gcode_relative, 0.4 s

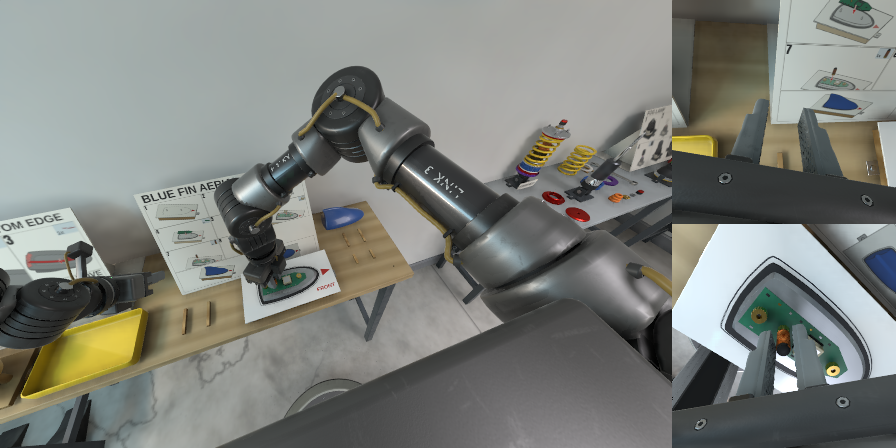R 453 39 72, 0 0 -100, 81 -59 0, 17. L 512 308 147, 65 -14 -74, -21 -98 0, 28. Base. Camera 124 -25 629, 63 -22 -75, -32 -95 0

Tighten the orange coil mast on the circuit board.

T1 G91 G1 X-0.2 Y-0.4 Z-0.9 A0.0 B0.0 C48.8 S17.3
